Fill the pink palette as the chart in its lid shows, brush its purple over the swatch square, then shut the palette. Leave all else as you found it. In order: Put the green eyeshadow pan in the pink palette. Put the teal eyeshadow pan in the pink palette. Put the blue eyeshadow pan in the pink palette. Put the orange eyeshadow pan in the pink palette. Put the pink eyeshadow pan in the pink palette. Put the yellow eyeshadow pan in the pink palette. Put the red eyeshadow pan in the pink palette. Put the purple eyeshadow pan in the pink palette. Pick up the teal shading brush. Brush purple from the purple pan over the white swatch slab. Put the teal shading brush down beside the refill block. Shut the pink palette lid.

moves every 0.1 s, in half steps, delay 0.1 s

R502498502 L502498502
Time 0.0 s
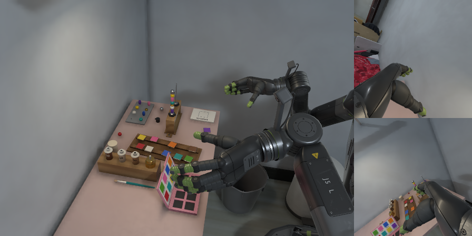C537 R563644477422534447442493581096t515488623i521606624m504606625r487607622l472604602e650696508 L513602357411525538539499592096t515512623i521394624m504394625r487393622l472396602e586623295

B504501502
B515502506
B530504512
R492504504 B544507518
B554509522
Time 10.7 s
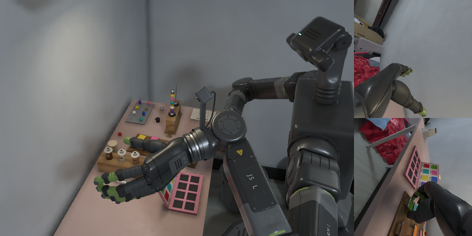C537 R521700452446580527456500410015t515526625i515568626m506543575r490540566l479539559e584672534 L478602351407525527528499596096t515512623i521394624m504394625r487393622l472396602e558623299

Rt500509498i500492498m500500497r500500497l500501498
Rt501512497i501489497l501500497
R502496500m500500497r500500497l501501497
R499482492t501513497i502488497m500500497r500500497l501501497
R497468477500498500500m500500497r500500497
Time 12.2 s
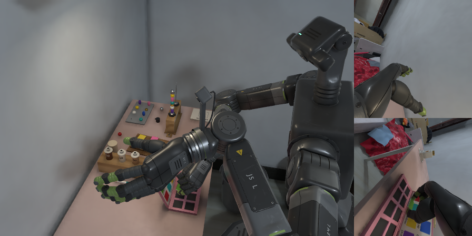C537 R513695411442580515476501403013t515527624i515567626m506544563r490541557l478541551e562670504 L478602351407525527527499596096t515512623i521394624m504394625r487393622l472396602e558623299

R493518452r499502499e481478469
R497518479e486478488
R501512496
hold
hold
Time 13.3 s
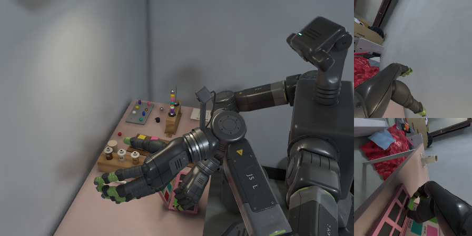C537 R511700402441580512480500402015t515526624i515567625m506545563r490543556l478542551e558667496 L478602351407525527528499596096t515512623i521394624m504394625r487393622l472396602e558623299

Rt500499500i500502500
Rt500498500i500503500
Rt500494500i501507501m500500502r500499501l500499501
Ri501508501m500499506r500499502
Rt500497500i501508501r500498506l501498505
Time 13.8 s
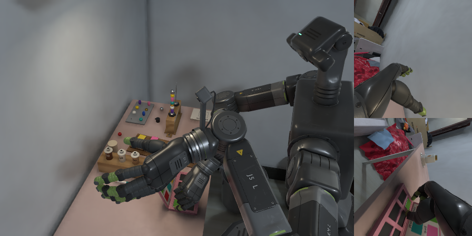C537 R511700402441580512480500402021t515522625i515570625m506545564r490542556l478541551e558667496 L478602351407525527528499596096t515512623i521394624m504394625r487393622l472396602e558623299

Ri500504500m500500506r500499504l501499503
Rm500500506r500499507l501499506
Ri499499499
Ri500498500r500499504l500499504
Ri500498500m500500501
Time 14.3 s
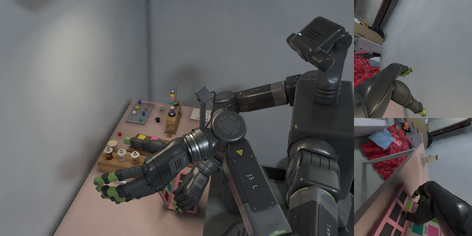C537 R511700402441580512480500402025t515520624i515575625m506544573r490540565l479539559e558667496 L478602351407525527528499596096t515512623i521394624m504394625r487393622l472396602e558623299

Rr500500501
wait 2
R501474504i500499500
R502454510500502500500e487462508
R507450544500506500500e492460537
R516468581500508500500e510474568
R521486613500512500500e530494594
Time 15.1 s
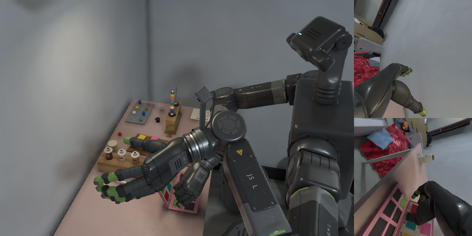C537 R511694404441580513478500402024t515520624i515574626m506544574r490540566l478539560e556663499 L478602350407525527528499596096t515512623i521394624m504394625r487393622l472396602e558623299

R524490623500514500500
R524486623500516500500
R522482623500516500500
R509482623502516500500
R494488620502514500500
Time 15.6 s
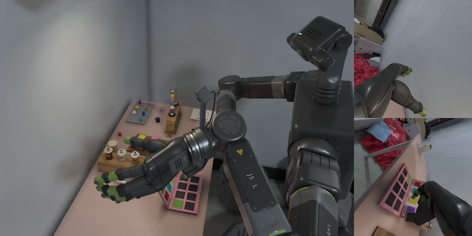C537 R517691434443580520467500406024t515520624i515574626m506544574r490540566l478539560e570661526 L478602351407525527528499596096t515512623i521394624m504394625r487393622l472396602e558623299

R473502607502510500500
R460516587500508500500
R467526554e526496528
R482528526
R497518508
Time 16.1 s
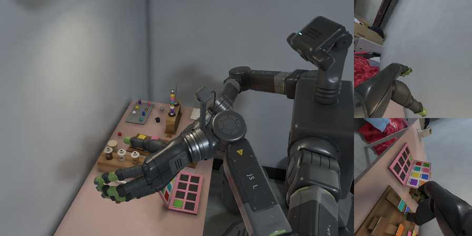C537 R512692454445580524460500408024t515520624i515574626m506544574r490540566l478539560e579659536 L478602351407525527528499596096t515512623i521394624m504394625r487393622l472396602e558623299

hold
hold
hold
hold
R502510500
R502520500
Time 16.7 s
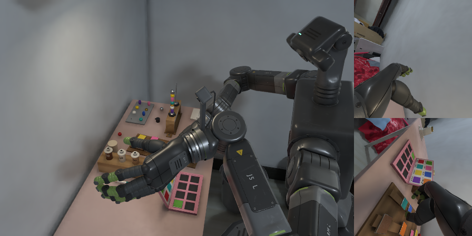C537 R511695455445580524460500408024t515520624i515574626m506544574r490540566l478539560e579659537 L478602351407525527528499596096t515512623i521394624m504394625r487393622l472396602e558623299

R502528500
R502524502
R502518500
hold
hold
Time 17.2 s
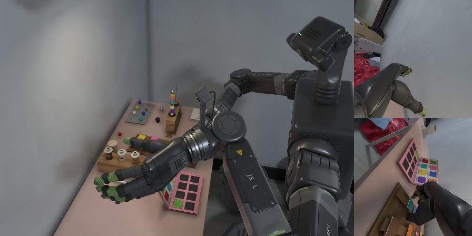C537 R511700455445580524460500408024t515520624i515574626m506544574r490540566l478539560e580663536 L478602351407525527528499596096t515512623i521394624m504394625r487393622l472396602e558623299

Rt500503500i500497500
Rt500509500i500491500
Rt500502500i500497500
Rt500507499i500493499m500500499r500500499l501500499
Rt500502499i500497499m500500501r501500500l501500500
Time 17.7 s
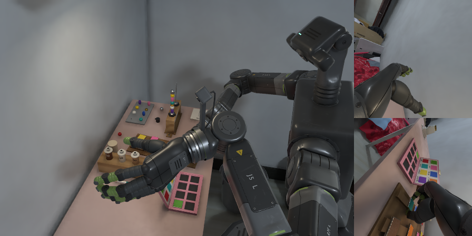C537 R511701455445580524460500408017t515524625i515569626m507544574r490540566l478539560e580663536 L478602351407525527528499596096t515512623i521394624m504394625r487393622l472396602e558623299

Rt500506499i500493499m500500499r500500499l501500499
Rt501510498i501489498m500500497r500500497l500500498
Rt501511497i502488497l501500497
R502494500t501512497i502488497m500500497r500500497
R504480499m500500497r500500497l501501497
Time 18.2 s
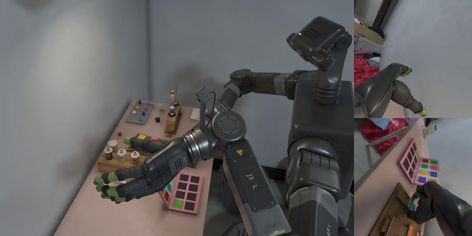C537 R511700455445580524460500408014t515526624i516566625m507544570r490540563l479539557e580663536 L478602351407525527528499596096t515512623i521394624m504394625r487393622l472396602e558623299

R512466490500498500500m500500497
R528460466500494500500m500500497r500500497l500500498
R543466442500490500500m500500497r500500497l500500498
R545478416500486500500
R537490405500482500500m500500497r500501498l500501498
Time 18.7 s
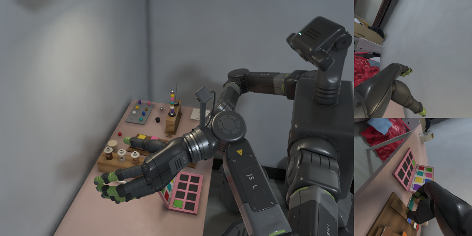C537 R516694447444580522464500407014t515526624i516566625m507544566r490540559l479540553e577661534 L478602351407525527528499596096t515512623i521394624m504394625r487393622l472396602e558623299

R524500394500480500500
R518506394500482500500e447508423
R516506393500484500500m500501499r499501499l500501499
R518506396500486500500
R516508407500490500500
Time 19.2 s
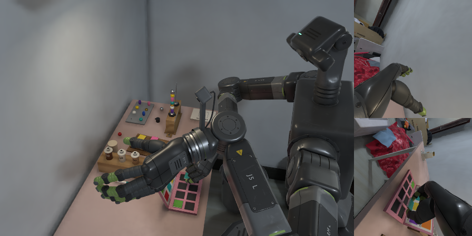C537 R521695423441580514478501403014t515526624i515566625m507544563r490541557l479541551e565663518 L478602350407525527527499596096t515512623i521394624m504394625r487393622l472396602e558623299

R514514425r500501499
R509518455
R507520481
R505514497
hold
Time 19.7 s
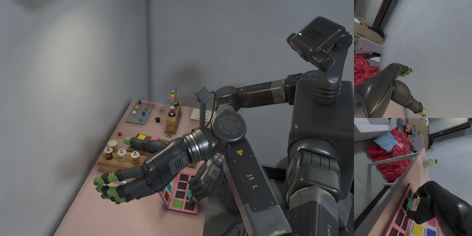C537 R523699410441580512481501402014t515526624i515566625m507545563r490542556l478541551e561667505 L478602350407525527528499596096t515512623i521394624m504394625r487393622l472396602e558623299

hold
hold
R500500502
R500502502500502500500t501509498i501491498
Rt500503499i500497499
R502502500t500499500i500501500
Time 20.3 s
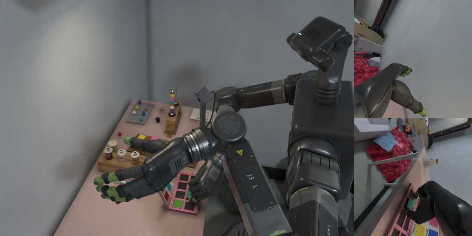C537 R522700410441580512480501402014t515526624i515566625m507545563r490542556l478541551e561668505 L478602351407525527528499596096t515512623i521394624m504394625r487393622l472396602e558623299

Rt500499500i500501500
Rt500498500i500502500
Rt500498500i500502500
Rt500495500i500506500m500500502r500499501l500499501
Rt500496500i500505500m500499506r500497503l501498503
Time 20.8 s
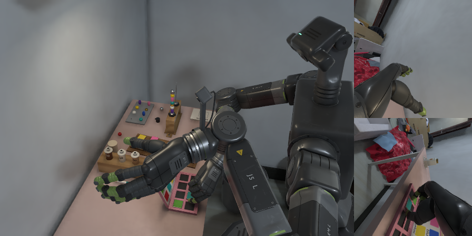C537 R522700409441580513480501402019t515523624i515569626m507545563r490542556l478541551e561668505 L478602351407525527528499596096t515512623i521394624m504394625r487393622l472396602e558623299

Rm500498507r500499506l500498505
Rm500499507r500499505
Rm499500505
Rr500500502l501500502
Rm500501502r500500502
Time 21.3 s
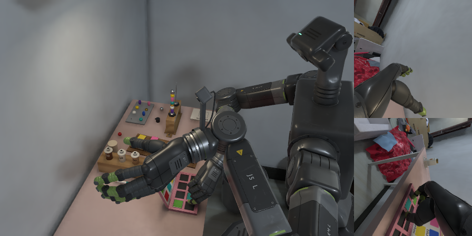C537 R522700409441580513480501402024t515520624i515574626m506543572r490540562l478539556e561668505 L478602351407525527528499596096t515512623i521394624m504394625r487393622l472396602e558623299

Rr500500502l501500502
Rm500500501r500500502l500500502
Rr500500502
hold
Rl500500501
R499490506
R498476516
R490468539
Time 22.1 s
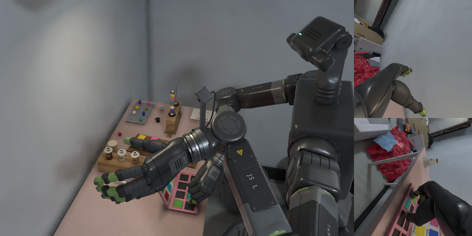C537 R522699410441580513480501402024t515520624i515574626m506543574r490540566l478539560e561668505 L478602351407525527528499596096t515512623i521394624m504394625r487393622l472396602e558623299

R483470568
R479478594498502500500
R481484608498508502500
R487488613500512502500
R491488610502516502500e548478580
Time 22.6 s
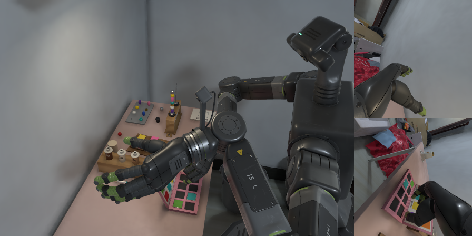C537 R518694431441580514476500403024t515520624i515574626m506543574r490540566l478539560e569663523 L478602351407525527528499596096t515512623i521394624m504394625r487393622l472396602e558623299

R491488612502520500500
R487490611500520500500
R470492603500520500500
R446496585500518502500
R426502557502516502500
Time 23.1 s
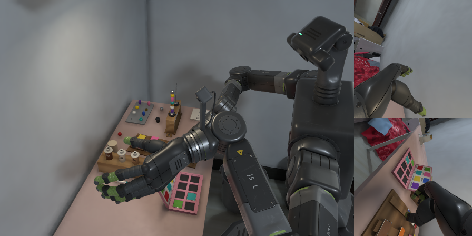C537 R514692453443579522463500407024t515520624i515574626m506543574r490540566l478539560e579659536 L478602351407525527528499596096t515512623i521394624m504394625r487393622l472396602e558623299

R421506528502512502500
R434510508500506500500
R457512502
R479510503
hold
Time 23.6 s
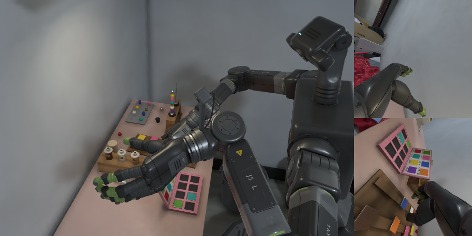C537 R500694459445579526457500410024t515520624i515574626m506543574r490540566l478539560e577658535 L478602350407525527528499596096t515512623i521394624m504394625r487393622l472396602e558623299

hold
hold
hold
R502510500
R502520500
R502528500
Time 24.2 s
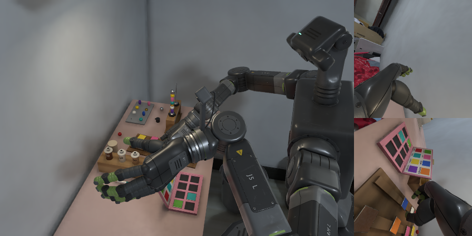C537 R499696459445579526457500410024t515520624i515574626m506543574r490540566l478539560e577659535 L478602351407525527528499596096t515512623i521394624m504394625r487393622l472396602e558623299

R502526500
hold
R504506501
hold
Rt500502500i500497500
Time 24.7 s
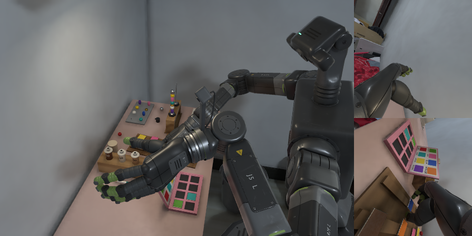C537 R499700459445579526457500410024t515520624i515574626m506543574r490540566l478539560e578662534 L478602351407525527528499596096t515512623i521394624m504394625r487393622l472396602e558623299

Rt500508500i500491500
Rt500501500i500498500
Rt500506500i500494499m500500499r500500499l501500499
Rt500502501i500496500m500500501r500500501l501500500
Rt500503500r500500501
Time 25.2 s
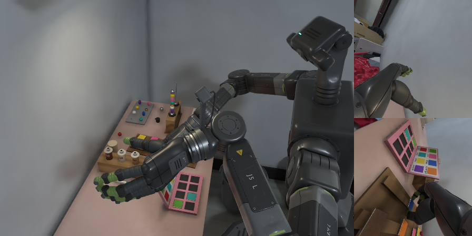C537 R499701459445579526457500410016t515524624i515568625m506543574r490540566l479539559e578662534 L478602351407525527528499596096t515512623i521394624m504394625r487393622l472396602e558623299

Ri500499500
Rt501506498i501495498m500500498r500500498l500500499
Rt501510498i501490497m500500497r500500497l500500497
Rt501510497m500500497r500500497
R504496501t501511497i501489497m500500497r500500497l501500497
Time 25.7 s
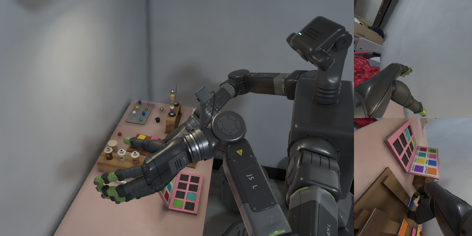C537 R499701459445579526457500410014t515526624i515566625m506543572r490540564l479539558e578662534 L478602351407525527528499596096t515512623i521394624m504394625r487393622l472396602e558623299

R512488502m500500497r500500497l501501497e499490506
R524476504t501511498m500500497r500500497
R546458493500498500500m500500497r500500497l500500498
R564444478500494500500m500500497r500500497l500500498
R570438454500488500500
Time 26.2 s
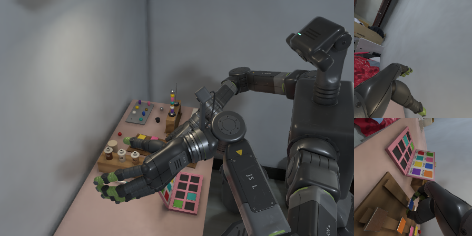C537 R505696458444579526458500409014t515526624i515566625m506543568r490540560l479540554e579660536 L478602351407525527528499596096t515512623i521394624m504394625r487393622l472396602e558623299

R561444432502484500500m500500497r500501498l500501498
R542470411500480500500
R526500397500480500500
R513524391500480500500m500501498r499501499l500501499e448520427
R506534394500482500500e453522424
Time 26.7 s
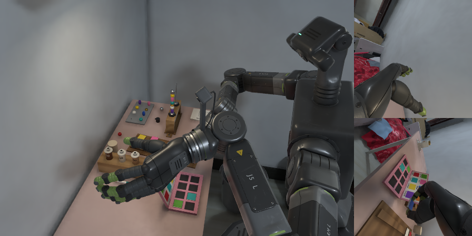C537 R515689439441579518471500404014t515526624i515566625m506543564r491541558l479540552e572658530 L478602350407525527528499596096t515512623i521394624m504394625r487393622l472396602e558623299

R502538407500484500500
R503540426500488500500m500501499r500501499
R503534454500492502500
R503528480
R503514496
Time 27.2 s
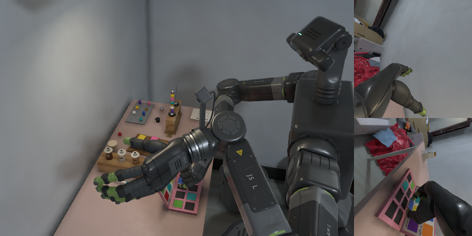C537 R515698421440579513480501402015t515526624i515566625m506545562r490542556l478541551e564664515 L478602350407525527528499596096t515512623i521394624m504394625r487393622l472396602e558623299

R502506500498498500500
hold
R502498502
hold
R502498502
R502502502
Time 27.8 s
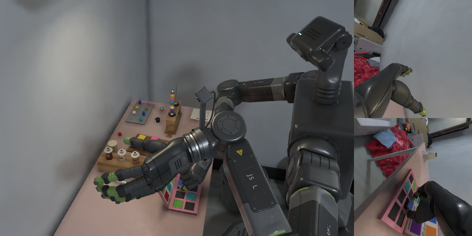C537 R515699421439579511481500402015t515526624i515566625m506545562r490542556l478541551e564665515 L478602351407525527528499596096t515512623i521394624m504394625r487393622l472396602e558623299

Rt500505499i501494499
R502502502t500499500i500499500
Ri500501500
Rt500499500i500502500
Rt500499500i500502500
Rt500497500i500503500
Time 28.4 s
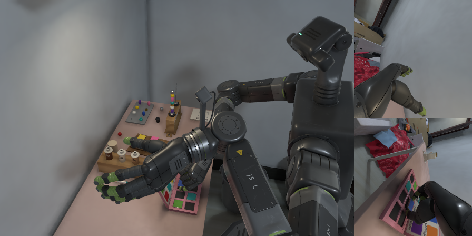C537 R515700421439579511481500402017t515524624i515568625m506545562r490542556l478541551e565666515 L478602351407525527528499596096t515512623i521394624m504394625r487393622l472396602e558623299

Rt500496500i500504500m500499504r500499504l500500502
Ri500504500m500498507l500499503
Rm500499508r500497504l501498506
Rm500500507r500499505
Rm500500505l500500503
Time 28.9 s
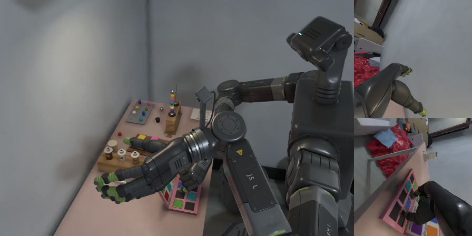C537 R515700421439579511481500402023t515521624i515573625m506543569r490540560l478540554e565666515 L478602351407525527528499596096t515512623i521394624m504394625r487393622l472396602e558623299

Rr500501503l500500502
Rr500500502l500500502
Rm500500501r500500502
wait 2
R504484513
R506470527
